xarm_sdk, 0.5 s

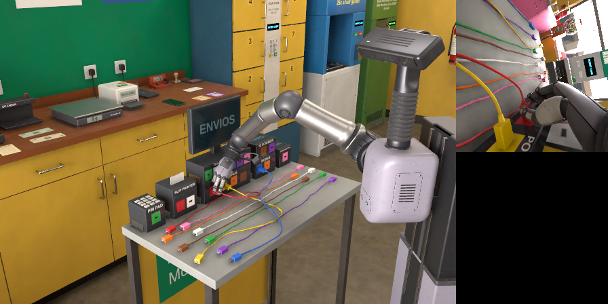R 530 -339 903, 31 -12 -94, 41 91 2, 9, tips 18 33 103, 22 55 107, 5 55 107, -8 36 47. Base. Camera 555 1138 1617, -4 -93 -36, -100 4 -1
arm.set_servo_cartesian([530.3, -338.9, 902.7, 178.9, 19.4, 155.6])
arm.set_gripper_position(100)
arm.move_thumb(18.0, 33.0, 103.2)
arm.move_index(22.0, 54.8, 107.0)
arm.move_middle(5.0, 55.3, 106.9)
arm.move_ring(-8.5, 35.7, 47.3)
base.move(0.0, 0.0, 0.0)

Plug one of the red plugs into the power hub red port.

arm.set_servo_cartesian([536.5, -350.0, 903.6, 178.3, 17.8, 157.0])
arm.set_gripper_position(2)
arm.move_thumb(14.5, 47.2, 97.3)
arm.move_index(17.9, 38.9, 101.8)
arm.move_middle(4.9, 40.8, 100.6)
arm.move_ring(-8.4, 35.8, 47.3)
